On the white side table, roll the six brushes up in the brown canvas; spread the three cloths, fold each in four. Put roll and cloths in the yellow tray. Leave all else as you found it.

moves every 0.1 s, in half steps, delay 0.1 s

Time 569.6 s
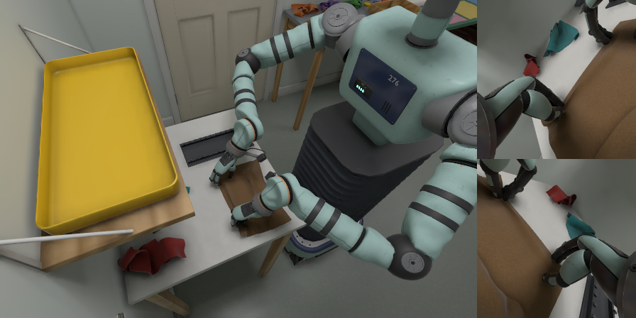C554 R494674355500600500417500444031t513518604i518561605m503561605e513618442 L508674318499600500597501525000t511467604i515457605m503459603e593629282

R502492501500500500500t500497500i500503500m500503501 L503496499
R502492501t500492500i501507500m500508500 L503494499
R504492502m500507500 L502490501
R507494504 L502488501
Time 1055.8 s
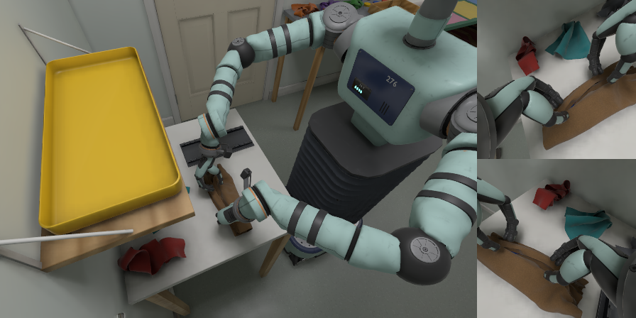C554 R487664343548586482416539462019t513523604i518555605m503555605e507604431 L500665321514588546586467538015t513476604i517449605m504448605e579602276

R502504496498502495500t500508498i500495499m500498499 L498506504505498498500t500499500i500500501m499500500
R503506499t500499500i500502500m500501500 L501508503t500495499i500503500m500502500
R502508501 L502508501t500499500i500499500m500499500
R502512501t500494502m500502501 L502510501m500499500
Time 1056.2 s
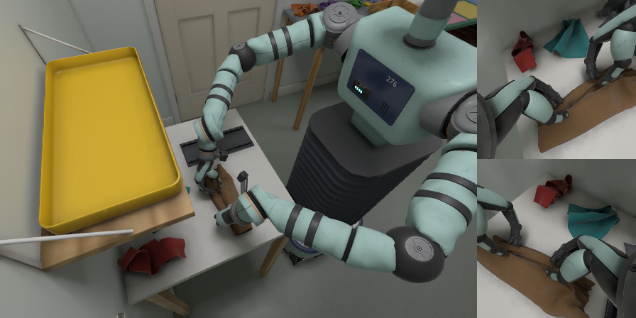C554 R488666342552583481418543463010t513529603i518551604m503553604e508606429 L499667322515585550585463537014t513474604i518449606m503448605e579604277

R502512501t500497501 L504512502
R502512501 L504514502
R502512501 L502514501
R502510501 L502510501
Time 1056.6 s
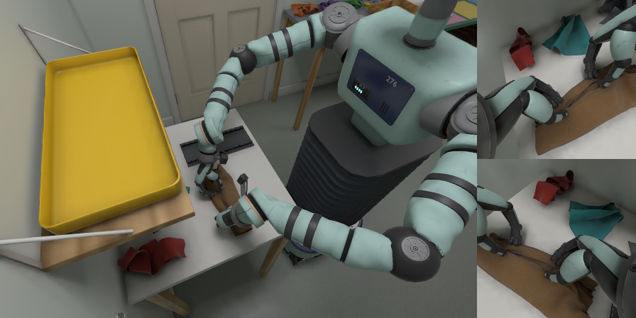C554 R487670342552583481418543463019t513523604i518555605m503555605e508607428 L499670322515586550585463537015t513474604i518447605m503447605e579606278

R504508502 L502506501
L502502501
hold
hold
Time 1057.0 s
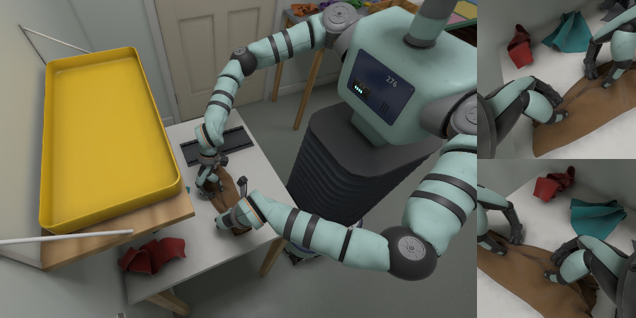C554 R488672342552583481418543463019t513523604i518555605m504554605e509609428 L499672321515586550585463537015t513474604i518447605m503447605e579607278

R504498502498502504500t500498500i500502500m500503500 L505498503499500502500t500502500i500498500m501497501
R505498503496502507500t500497500i500503500m500505500 L507498504496498507500t500504500i500497500m501495501
R506496505496500509500t500497500i500503500m500506501 L508498502496498509500i500497500m501494501
R506496505496500509500t500497500i500503500m500507501 L509498504496500509500m500494501
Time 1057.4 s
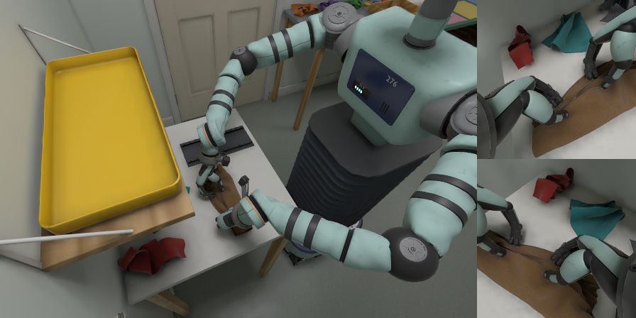C554 R488672342550584479416540463021t513522604i518557605m504555604e509609429 L499672322512587548586466539017t513475604i518445605m504447605e580607278

R507498504496500509500t500497500i500503500m500507501 L509498504496500509500t500503500i500497500m500492501
R507498504496500509500t500497500m500507501 L507498504496500509500t500503500m499493501
R507498504496500509500t500497500i500503500m500507501 L507498504496500507500t500504500i500496500m499492501
R507498504496500509500t500497500i500503500m499507501e499498506 L507498504496500507500m499493501
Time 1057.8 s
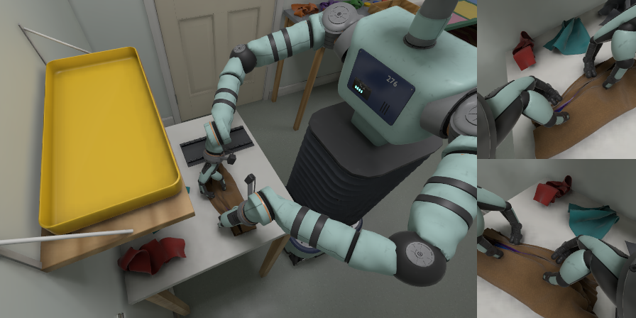C554 R489672342543587476414532462029t513519604i518560605m504561605e508609433 L501672322506589545588474540025t513479604i518442605m504441605e582608276

R507498504496500507500t500496500i500503500m499508500 L505500503496500507500t500504500i500496500m499491501
R505500503497500505500i500503500 L505500503499500506500
R505500503498500504500t500496500i500503500m500507500 L507500504500500504500t500504500i500496500m500491501
R505498503500500504500t500497500i500503500m500507501 L507500504498500504500
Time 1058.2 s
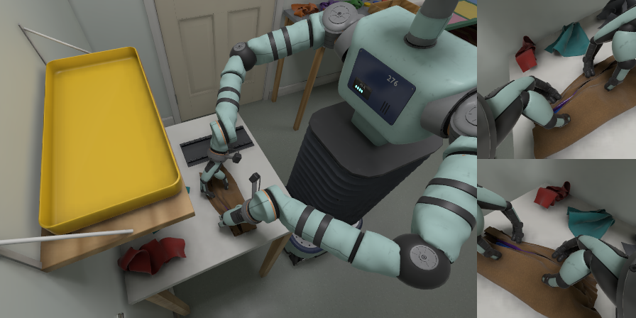C554 R490672343538589474412526461037t512515604i518564605m503566604e508609435 L502672323501590543589479540033t512483604i518438605m503436605e584609275

R505498503498500504500t500496500i500503500m500507501 L505500503498500504500t500505500i500496500m500491501e501498498
R505500503497500505500i500503500m499507501 L505500503498500504500
R505500503497500505500t500496500i500504500m499507501 L505500503498500504500t500504501i500496500m499491501
R507500504498500504500 L505500503498500504500
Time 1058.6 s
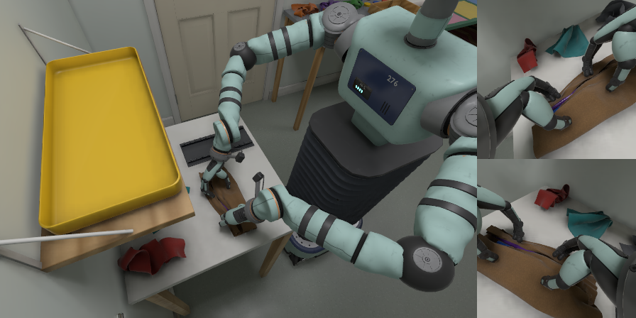C554 R491671343534590472411522460045t512511604i518567605m504571605e508609436 L503672323498591542590483540042t512487604i518434605m504431605e585609274

R505500503499500502500t500496500i500504500m499507501 L505500503t500504500i500496500m499492500
R505500503499500502500 L505502503499500502500
R505500503499500502500t501496500i500503500m500507500 L505502503t500504500i500496500m499493500
R505502503499500502500i500502500 L505500503499500502500t500504500m499493501
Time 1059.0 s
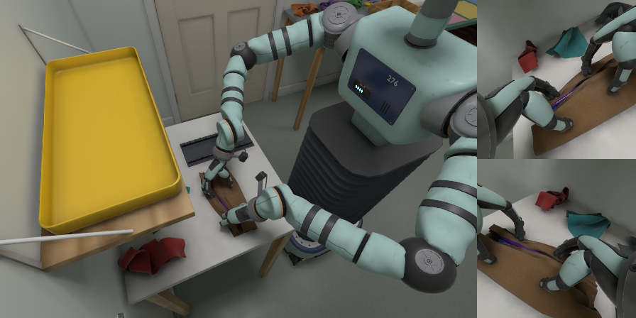C554 R492671344532590471410519460053t512508604i518571605m503575605e509610438 L504672323496591541590486541051t512491605i518430605m504426605e586610274

R505502503499500502500t500496500i500503500m500506500 L505500503t501504500i500496500m499493501
R505500503499500502500i500503500 L505500503499500502500t501504500i500497500m499493501
R505500503499500502500t500496500i500504500m499506500 L505502503t500504500i500496500m499493500
R505500503499500502500m499505500 L506502501500500500500t500504500i500496500m499494500
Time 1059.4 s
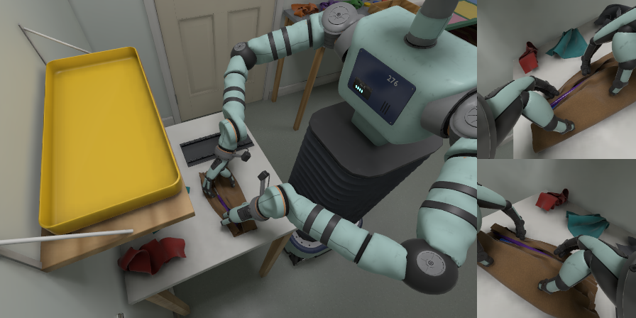C554 R493671344530591470410516460060t513504604i518574605m504579605e509611439 L505672324494591540591488541060t513495605i518426606m504421605e587610273

R505500503499500502500t500496500i500504500m499506500 L506502501500500500500t500503500m499494500
R505500503499500502500m499504501 L505502503499500502500t500504500i500496500m499494500
R505500503t500496500i500504500m499505500 L505502503
R505500503500500500500m499504500 L505500503t500504500i500496500m498494500
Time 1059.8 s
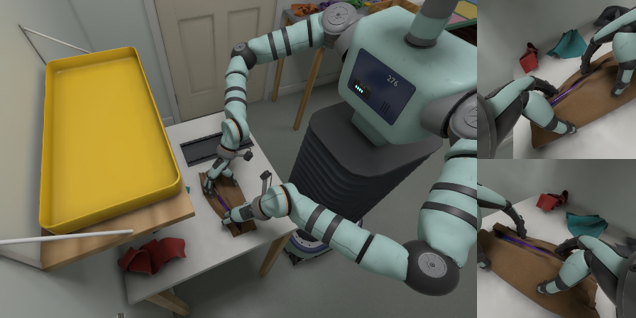C554 R493672344528591469410514460068t513500604i518579605m504583605e509612440 L505672324493592539591490541068t513500605i518421606m504417605e588611273

R505500503499500502500t500497500i500503500m499505500 L506500501500500500500t500503500
R505500503t500497500i500503500 Lt500504500i500496500m498494500
R505500503t500497500i500504500m499505500 L505502503500500500500
R505500503500500500500 L505502503m499497500
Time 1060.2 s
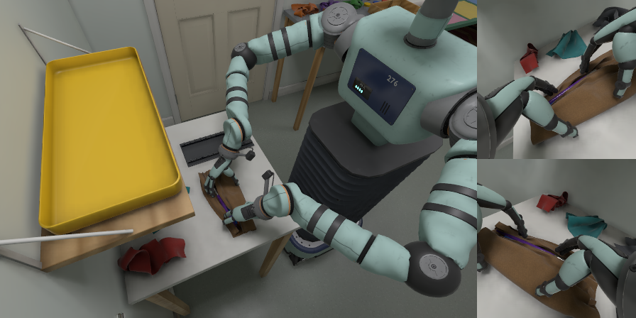C554 R494672345526591469409512460076t512496604i518583605m503586605e509612441 L506672325492592539591491541077t513504605i518416606m503413605e589612273

L504500502m499499500
Rm499501500 Lm499501500
Lm499502500
Rm500499500 Lm499503500
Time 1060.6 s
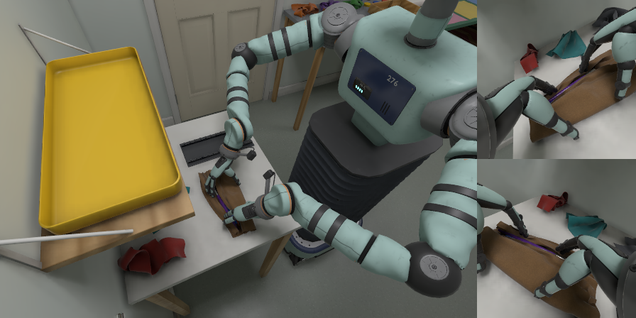C554 R495672345526591468409512460081t512494604i518586605m503589605e509612441 L507672325491592539591491540081t512506605i518415606m503411605e589612273

Rt500503500i500497500m500498500 Lt500498500i500501500m500503500
R500498500502500496500m500495500 L500498500503500495500i500503500m500506501
R498496499504500491500t500502500i500499500m500499500 L498494499505500489500t500497501i500501500m500503501
R496494500506500487500t500506501i499496501m500497501 L495492497507500486500t500499500m500504501
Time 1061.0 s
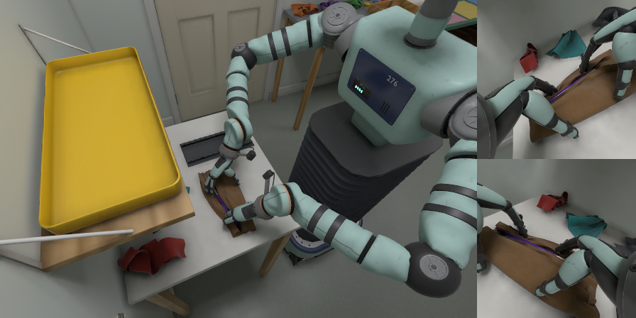C554 R495672345527591469409513460076t513496604i518583605m504587605e509612441 L507672325493592539591490540077t513504605i518416606m503413605e589611273

R492492498506500487500t500499500i500499500m500496501 L493492496508500484500t500497500i500501500m500502500
R492492498506500487500t500499500m499495501 L493492496506500483500t500492501i500505501m500503500
R492494498506500487500t500501500i500499500m499497500 L493494496505500485500t500501499i500501499
R493494496504500491500t500504500i500496500m499495500 L492494498505500489500t500498499i500503499m499506500
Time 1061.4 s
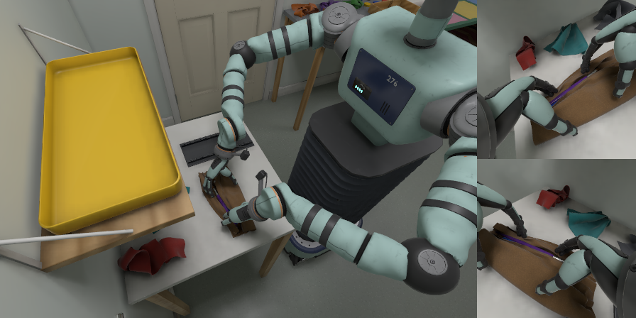C554 R493670345535590473411523460072t513498605i518581605m504582606e508609438 L505671324503590544589477540071t513501605i518418606m504417605e585607273

R495496497504500493500i500495500m500496500 L492496498504500493500i500502499
R493496496503500495500t500504500i500496500m500495500 L490496497503500495500t500497500i500505500m500505500
R491496496503500495500t500499500i499500500m500499500 L491496496503500495500i500503500m500501500
R491498496t500505500i500497500m500498500 L491498496503500495500t500492500i500506500m500503500
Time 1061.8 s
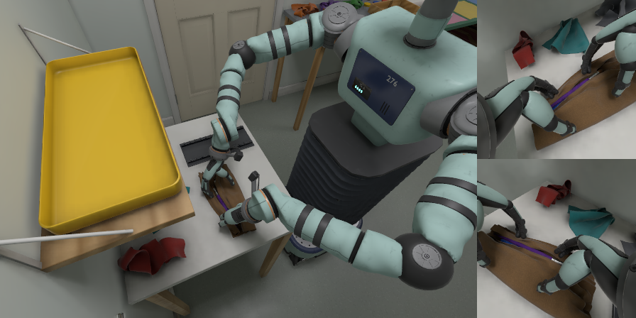C554 R491670344541588476413530461063t513502605i518577605m504577606e508608436 L503670323509588547587470539064t513499604i518422605m503423605e582606275

R491498496502500496500t500501500i500498500 L491498496502500496500t500498500i500502500m500501500
R490496497502500496500t500502500i500499500 L491496496502498496500t500493500i500505500m500503500
R488496496502500496500t500507500i500495500m500496500 L488496496502498496500t500502500i500499500m500500501
R489498495502500496500t500501500i500499500m500499500 L488496496500500496500
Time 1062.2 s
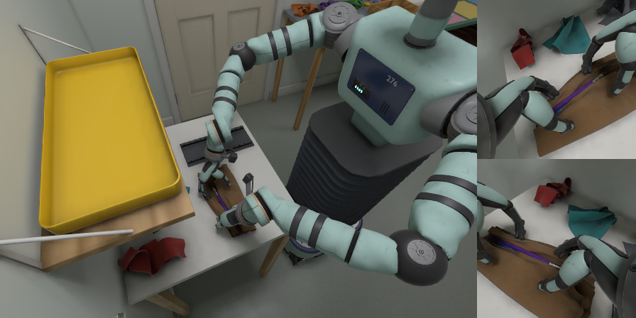C554 R489670343544587477414533461059t513504605i518575605m504575605e508607433 L501670322512586549586466538056t513494605i518427605m504425605e581605276

R489498495500500496500t500505500i500496500m500498500 L491498496t500500499i500501500m500502500
R488496496500500496500t500498500i500501500 L489498495502500496500t500496500i500504500m500502500
R489496495502500496500t500503500i500497500m500498500 L487498496502500496500t500499500i500502500m500502500
R487498494502500496500t500500499i500499500m500499500 L487498496502500496500t500499500m500501500
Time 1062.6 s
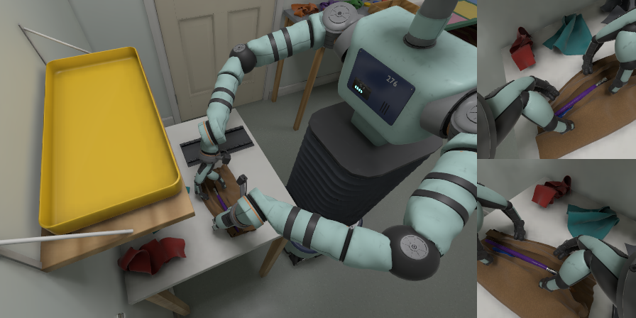C554 R486670341547585478415537462052t513507605i518572605m504573605e508607430 L498670321515586549585463538053t513493604i518428605m504428605e578605278

R485498495502500496500t500504500i500497500m500498500 L487498494502500496500t500501500
R487498496502500496500t500499500i500501500m500500499 L487498494502500496500
R489498495502502496500 L489498495502500496500
R493496496m500501500 L492498498
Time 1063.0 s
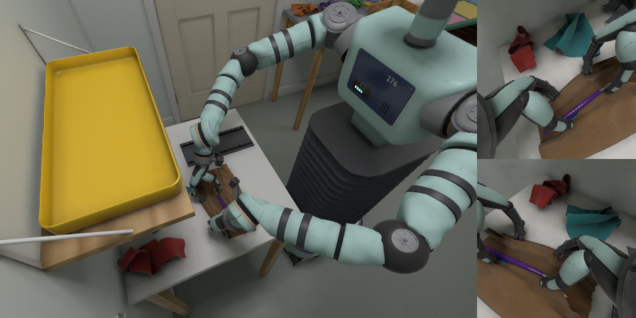C554 R483670340550584479417540462048t513509605i517570606m504570605e509608426 L495670319518584551584460537051t513493604i518428605m504430605e575606281

R496496498502500501500t500502500i500497500m500498501 L495496497t500497500i500503500m500502500
R497492501502498505500i500498500m500499501 L500490496496500503500i500502500m500501500
R499484502499498511500t500507500i500496500m500498500 L504484497492500507500t500492500i500505500m500502500
R502476505497498519500t500499500i501500500 L507478495487502513500t500499500i500501500m499500500
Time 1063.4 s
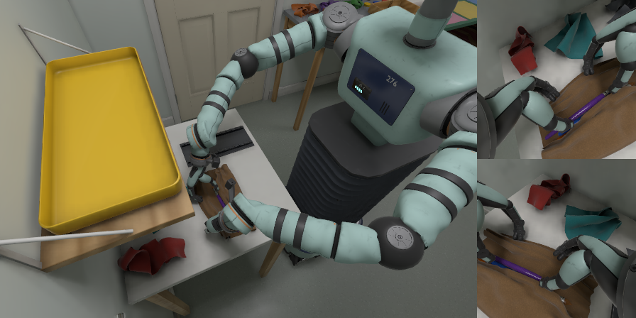C554 R481670339549585480416540463048t513509605i517569606m504570605e509607424 L493670318518584550584460537048t513491605i518430605m504431605e575605282

R504472506497498523500t500504500i500496500m500497500e488478519 L508474493483504516500t500495500i500504500m500503500
R504476506500498522500t500499500i500499500m500499500 L509474491483502516500t500501500i500500501m500501500e509480482
R504480506501498521500t500501500i500498500m500498500 L509480491486502515500t499500500i500501500m500502500e509484487
R504488506500496518500 L509490496487504512500t500501500
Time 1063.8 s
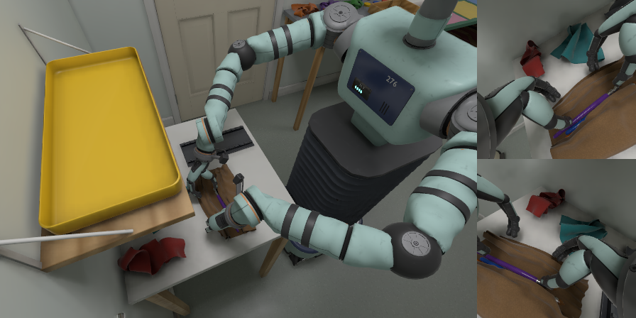C554 R481665340536591480412526461042t513512605i518567606m504567605e507603428 L494665316509591540588474540042t513487605i518433605m503433605e577601277

R508496506500496513500 L512496499489504508500
R513500509500498513500 L517498502490502506500
R517498511500498513500 L519498503489502508500
R522496513501496512500 L522498504489504508500
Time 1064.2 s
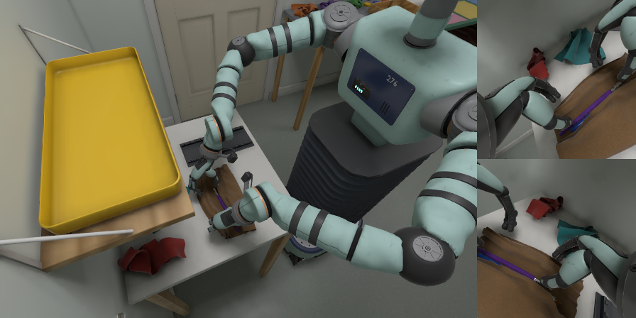C554 R482664341525595481410515459042t513512605i518566606m504567605e507602431 L496664315503595532590484540042t513488605i518433605m503433605e580600275

R527496513502496510500 L526498506492504507500
R527498513501498512500 L528500507493502505500
R527498513499498511500 L529500510493502505500
R529498514500496509500 L527500509493502505500
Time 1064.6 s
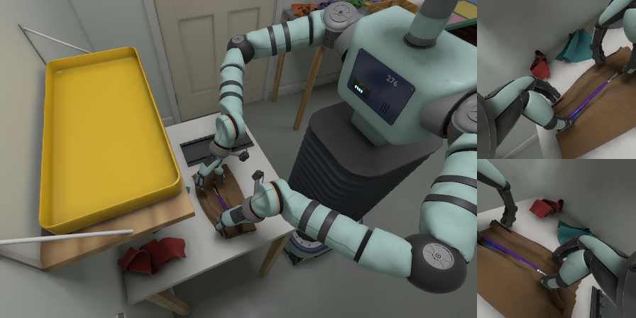C554 R486664344516597482410507457042t513512605i518566606m504567605e506602435 L501665316498597525592492538042t513488605i518433605m503433605e583601273

R529500514501496507500 L527500509493502505500
R525498512502498505500 L525500508494504504500
R522496509502498505500 L521498508495504502500
R519498507 L519498507496502503500
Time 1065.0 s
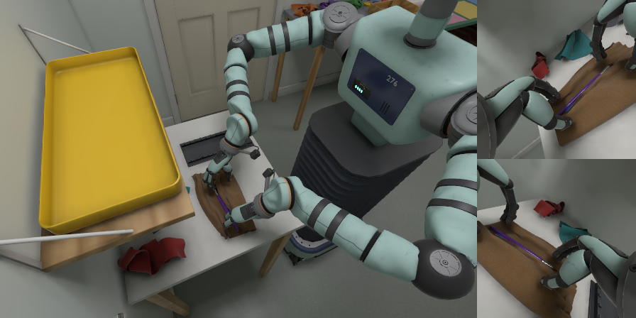C554 R492665347511598482411502455042t513512605i518566606m504567605e507604438 L506665317494598520593498537042t513488605i518433605m503433605e587603271

R514500507501500503500 L515498505
R509498504
hold
hold
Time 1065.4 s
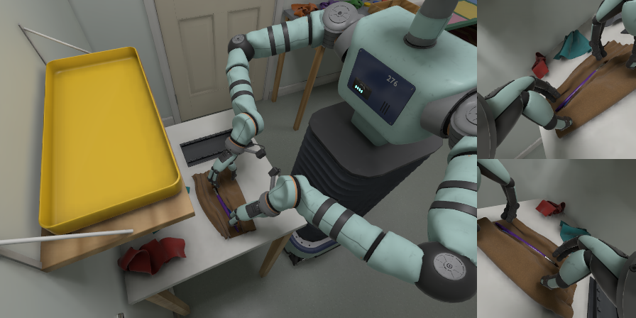C554 R495665348508598483411500455042t513512605i518566606m504567605e507604439 L509666318493598518593500536042t513488605i518433605m503433605e588603270

hold
R502502501t500501500i500499500m500499500 L502502501498500499500t500499500i500501500m500501500
R502506501t500504500i500497500 L502506501t500495500i500503500
R502508501t500502500m500498500e499500493 L500508500t500498500i500502500m500502500e494500504
R502508501502500501500t500502500m500499500 L500508500t500498500m500501500
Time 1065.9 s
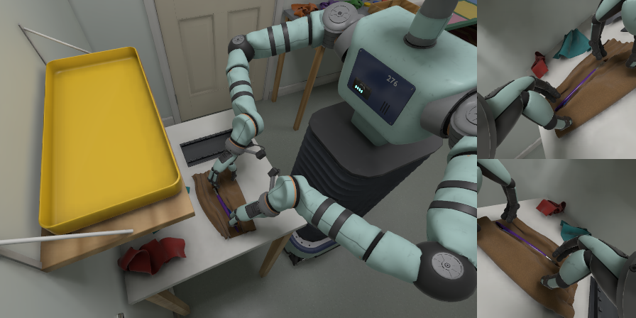C554 R495666348509598483411500455040t513513605i518565606m504566605e507605439 L509667318494598518593500536040t513487605i518434605m503434605e588604270

R501510498t500507499i500495499m500497500 L499510502498500499500t500494499i500504500m500503500
R501510498t500501500i500498500m499500500 L499510502t500499500i500501500m500501500
R500510500t500506499i500496499m500498500 L500510500t500495500i500504500m500502500
R500508500502498501500t500498500i500502500 L502508501t500502500i500499500
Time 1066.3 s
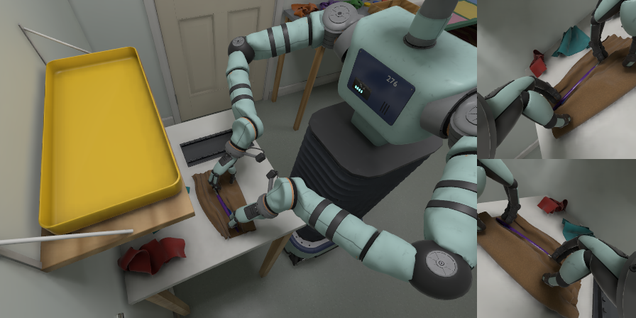C554 R494669347508598484411500455032t513518604i518561605m504564605e507605438 L509669318494598517593499536033t513482604i518438605m503436605e587604271

R502504501 L502504501497500501500i500499500
R502500501 L500502500i500499500
R502500501 L502500501500500500500
hold
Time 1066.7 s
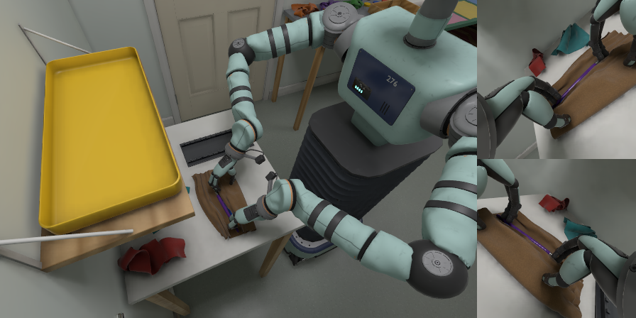C554 R494670347508598485411500454034t513516604i518563605m504563605e507606437 L508671318494599516593500536034t513484604i518437605m503437605e587606272

L502496501
R502496501t500503500i500498500m500498500 Lt500498500i500503500m500502500
Rt500505500i500496500m500495500 Lt500495500i500505500m500505500
Li500505500
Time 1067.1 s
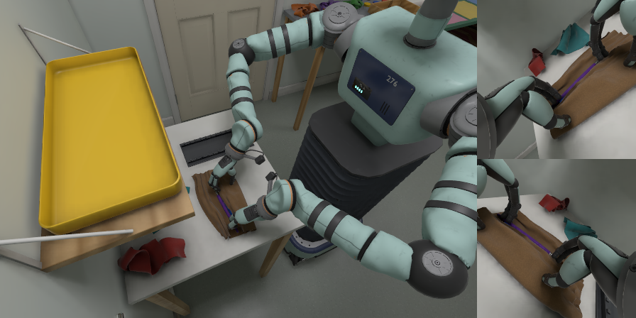C554 R494671347508598485411500454034t513516604i518563605m504562605e507606437 L508671318494599516593500536034t513484604i518438605m503438605e587606272

Rt500504500i500496500m500495500 Lt500496500i500505500m500505500
Rt500504500i500496500m500495500 Lt500497500i500505500m500505500
Rt500504500i500496500m500495500 Lt500497500i500505500m500505500
Rt500504500i500496500m500495500 Lt500497500i500505500m500505500
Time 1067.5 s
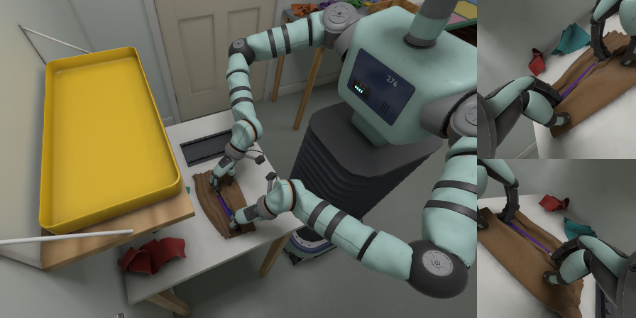C554 R494671347508598485411500454023t513522604i518558605m504556605e507606437 L508671318494599516593500536023t513479604i518444605m503444605e587606272

Rt500504500i500496500m500495500 Lt500496500i500505500m500505500
Rt500504500i500496500m500495500 Lt500496500i500505500m500505500
Rt500504500i500496500m500495500 Lt500496500i500505500m500505500
Rt500504500i500496500m500495500 Lt500496500i500506500m500505500
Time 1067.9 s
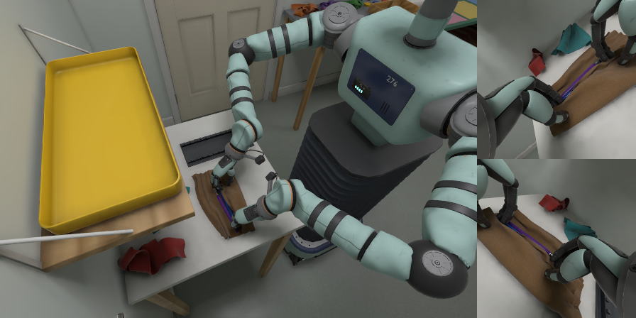C554 R494671347508598485411500454013t513526604i518553605m504550605e507606437 L508671318494599516593500536013t513475604i518450605m503450605e587606272

Rt500504500i500496500m500495500 Lt500496500i500506500m500505500
Rt500504500i500495500m500495500 Lt500496500i500506499m500505500
Rt500505500i500495500m500495500 Lt499496500i500506499m500505500
Rt499505500i500495500m500495500 Lt499496500i500505499m500505500
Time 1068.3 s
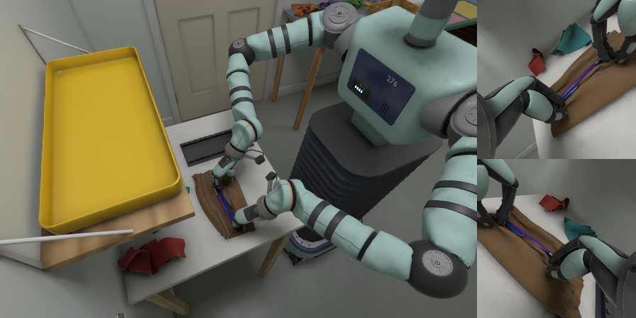C554 R494671347508598485411500454003t513531605i518548605m504544605e507606437 L508671318494599516593500536002t513471604i518456606m503456605e587606272

Rt499505500i500495500m500495500 Lt500495500i500504499m500505500
Rt500505500i500495500 Lt500494500
Rt500506499i500494498 Lt500493500
Ri499497499m500498499 Lt500495499
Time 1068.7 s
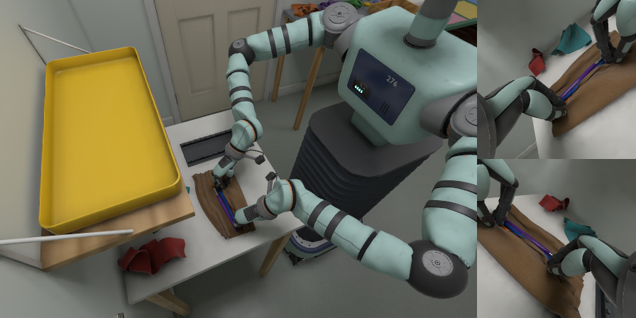C554 R494671347508598485411500454000t513534605i518543606m504540606e507606437 L508671318494599516593500536000t513469605i518459605m503460606e587606272

Rt501509497i499495498m500496498 Lt501489496i499507497m501504498
Rt501513495i499492497m500495497 Lt501485494i498510496m501506497
Rt501514494i499490496m500494497 Lt502483493i498511495m501506496
Rm501495497 Lt502483494
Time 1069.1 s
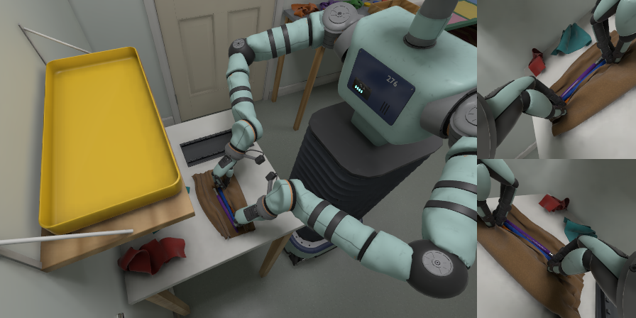C554 R494671347508598485411500454000t513536605i518543606m503539606e507606437 L508671318494599516593500536000t513468605i518459605m504460606e587606272

hold
hold
hold
Lt501483494
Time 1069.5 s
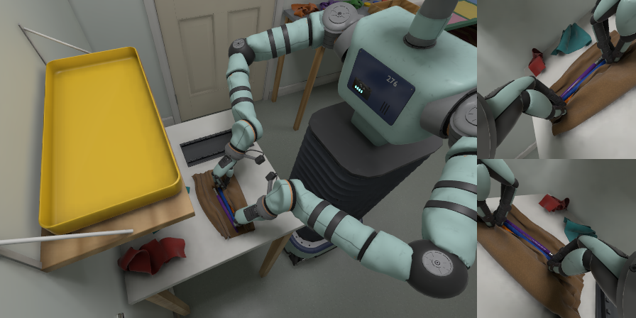C554 R494671347508598485411500454000t512537604i518542605m504538605e507606437 L508671318494599516593500536000t513468605i519460605m505460606e587606272

hold
hold
hold
hold
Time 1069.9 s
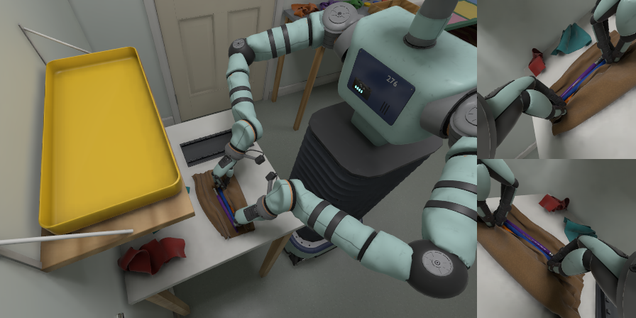C554 R494671347508598485411500454000t512537604i518542605m504538605e507606437 L508671318494599516593500536000t513468605i519460605m505460606e587606272

hold
R504494502 L502494501
R504490502499500502500 L504490502499500502500
R505486503498502504500 L504486504
R507484504 L506484505498500504500
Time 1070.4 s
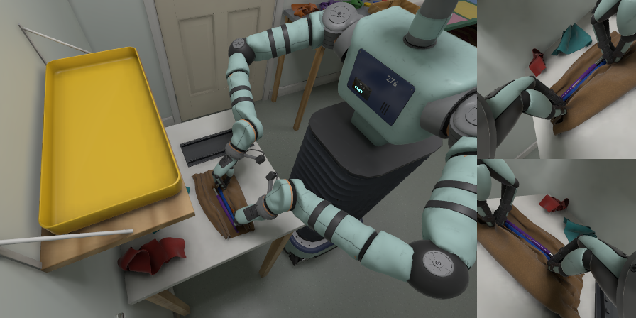C554 R494670347508598485411500454000t512537604i519542605m504538605e507606437 L509671318493599516593500536000t513468605i519460605m505460606e587605271

R509484504498500504500 L509484504
R509484504 L509484504498500504500
R511486505498500504500 L509484504499500506500
R511488505497500505500t501504499i499497499m499502499 L511486505
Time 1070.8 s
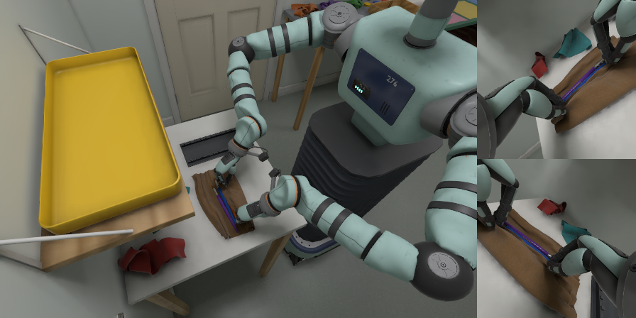C554 R496667348505598483411497454000t512537604i519542605m504538605e507606438 L510668319491598515593503536000t513468605i519460605m505460606e588605271

R513490506497500505500 L512488504498500504500
R514490507498500504500t500502500i499498499m500502500 L513490506497500505500
R516490508497500505500t500502499m500501500 L516490508497500505500
R518492509497500505500 L518490509497500505500
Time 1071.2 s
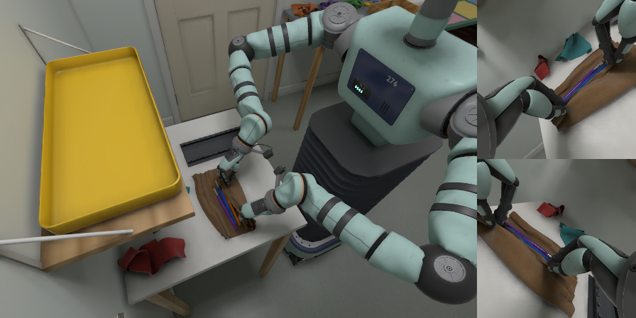C554 R498665349502598482411493455000t512537605i518543606m503540605e507606440 L512666319487598514593507536000t512468605i519460605m505460606e590605269

R521492511497500505500t500502499i500497499 L520490510496500504500
R522492509498500508500t500503499 L520492510496500504500
R522494509498500508500i500496499 L521492511496500507500
R523496512499500506500e501504503 L522494509496500507500e506504496
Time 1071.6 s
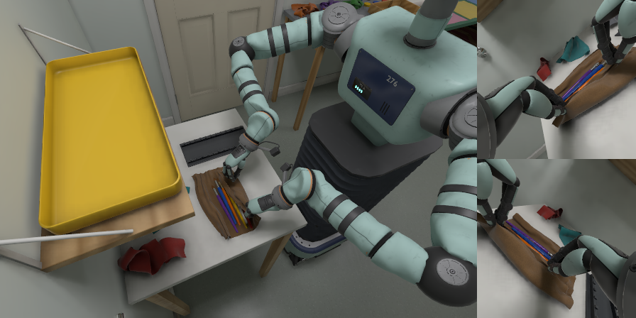C554 R502664351497598480412488455000t512537604i518544606m503541605e508608442 L516664321484598511593512536000t512468605i519460605m505460606e591606269

R521494511497500505500 L520494510497500505500
R521496508497500505500t500502499i499497499 L520496510497500505500
R522498509499500506500i499498499 L521498511496500504500
R522500509499500506500t500502499 L521500511496500504500
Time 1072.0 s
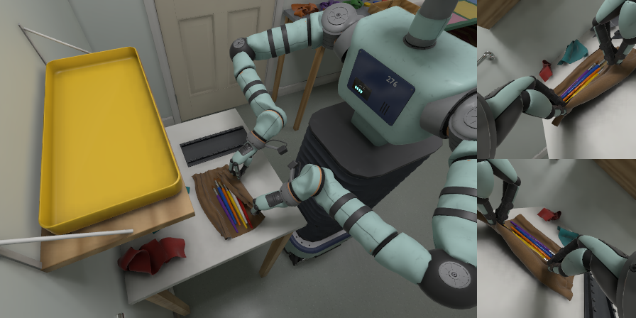C554 R506663353492597478412483455000t512536604i519543606m503541605e508609443 L520663323479597509592517536000t512468605i519460605m505460606e593608268

R521502511i500498499 L521502511497500505500
R521504511498500504500 L521504511497500505500
R521504511499500506500 L521504511
R521504511499500506500 L521504511498500504500
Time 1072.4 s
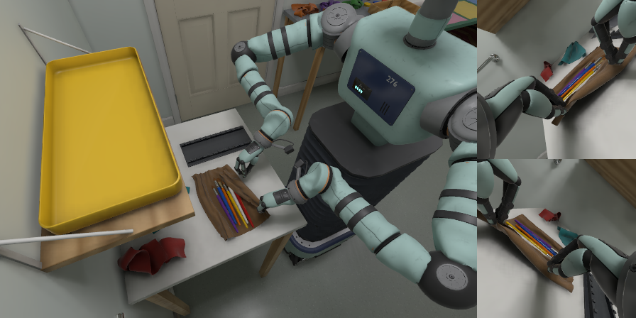C554 R511664355489597477413479455000t512535604i518541605m503541605e510613444 L524664325475597506591522535000t512468605i519460605m505460606e595611268

R521504508497500505500t500503499e505510498 L520504510497500505500
R519504507i500501500 L518504509497500505500
R514504507499500502500 L514502507
R511502505499500502500 L511502505
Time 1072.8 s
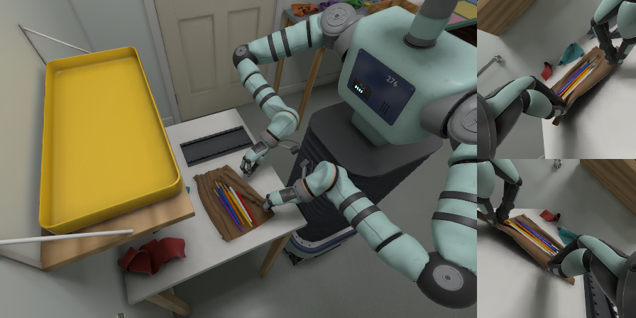C554 R515666357485596476414475456000t512535604i518541605m503541605e511616444 L528666327472596505590525535000t512468605i519460605m505460606e598615269

hold
hold
R502498501
hold
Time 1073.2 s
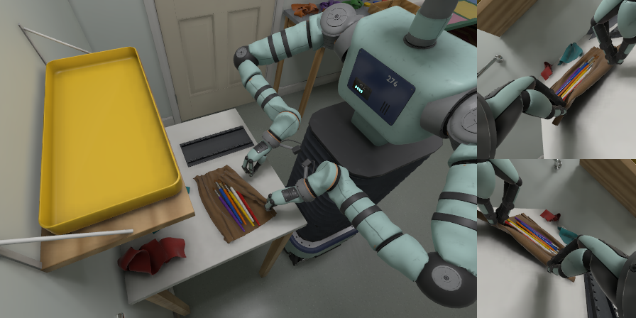C554 R516666357484596476414475456000t512535604i518541605m503541605e511617445 L529666327471596504590525535000t512468605i519460605m505460606e598616269

hold
Ri501501500
Rt500502498
R499496502502502501500t500501499i501502501m500501500
R493496501503502499500t500492500i502510502m500509501
R487496503504502496500t500481501i501520502m499518501
R482496504507502495500t500477500i501524500m500520500
